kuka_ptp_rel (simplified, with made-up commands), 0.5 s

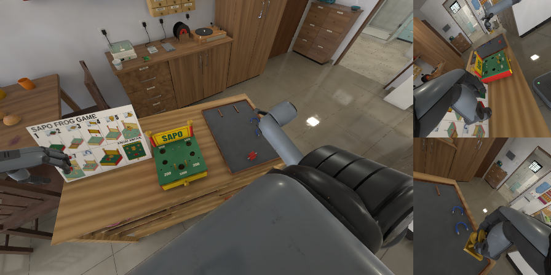R joints -29 28 18 122 2 -80 62, 331 -560 1035, 1 -1 -100, 37 -93 2, 19, tips 17 27 123, 25 62 124, 6 63 125, -13 42 57. L joints 31 75 -27 110 109 -71 -48, 514 256 1158, -2 0 -100, -17 98 0, 35, tips 17 -21 123, 26 -72 125, 6 -73 124, -15 -73 121. Torso joints 851. Base. Head -33 54. Camera 110 -40 1596, 49 -32 -81, -55 -84 0

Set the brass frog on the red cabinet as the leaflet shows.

R: PTP_REL {A1 1.25, A2 10.06, A3 -9.44, A4 3.95, A5 14.63, A6 13.54, A7 -22.31}
R: GRIP(4.1)
R: SET_thumb({thumb_x -0.1, thumb_y -1.5, thumb_z 0.5})
R: SET_middle({middle_x 0.0, middle_y -0.9, middle_z -0.9})
R: SET_ring({ring_x -0.2, ring_y 1.8, ring_z -1.6})
L: PTP_REL {A1 -0.22, A2 0.21, A3 0.16, A4 0.23, A5 0.11, A6 0.12, A7 -0.01}
